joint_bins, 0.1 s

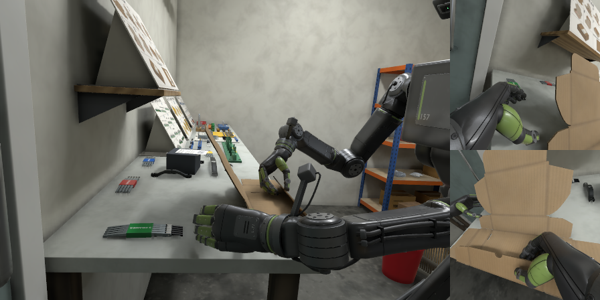R joints 23 13 -15 98 44 -78 41, 504 -54 881, -19 69 -69, 97 3 -24, 19, tips 18 25 124, 21 59 125, 4 59 125, -12 52 121, -24 54 108. L joints 46 22 -19 40 106 -50 -23, 678 197 895, 12 -88 -46, -98 -3 -20, 76, tips 15 -1 124, 21 -92 125, 4 -93 125, -12 -93 121, -28 -94 107. Torso joints 435. Base. Camera 722 729 1144, -7 -98 -19, -100 6 5

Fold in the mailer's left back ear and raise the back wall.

128 128 128 128 128 128 128 45 128 128 128 128 128 128 128 128 128 128 128 128 128 128 128 124 128 125 138 124 133 137 202 128 128 128 128 128 128 128 128 128 128 128 128 128 128 128 128 128 128 128
